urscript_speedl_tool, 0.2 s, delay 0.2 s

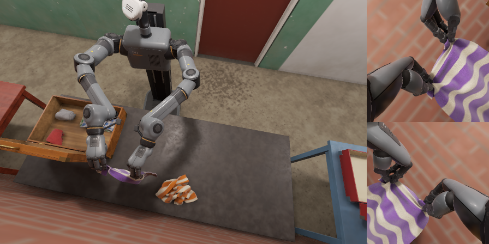R -317 745 114, -7 83 -56, 21 -54 -82, 0, tips 18 41 123, 24 55 126, 6 53 125, -13 48 121. L -185 784 89, -9 82 -56, 44 54 72, 0, tips 15 -39 124, 24 -52 125, 6 -55 126, -13 -47 121. Base. Camera 1999, 2 92 39, 100 -3 0

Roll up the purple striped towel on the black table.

speedl(in_tool([0.013, -0.043, 0.048, 0.06, -0.01, -0.01]), a=5) # right
rq_move(255) # right
set_thumb([0.000, 0.000, 0.000]) # right
set_index([0.000, 0.000, 0.000]) # right
set_middle([0.000, 0.000, 0.000]) # right
set_ring([0.000, 0.000, 0.000]) # right
speedl(in_tool([0.013, 0.043, 0.049, -0.03, 0.01, -0.03]), a=5) # left
rq_move(255) # left
set_thumb([0.000, 0.000, 0.000]) # left
set_index([0.000, 0.000, 0.000]) # left
set_middle([0.000, 0.000, 0.000]) # left
set_ring([0.000, 0.000, 0.000]) # left
set_base([0.000, 0.000, 0.00])
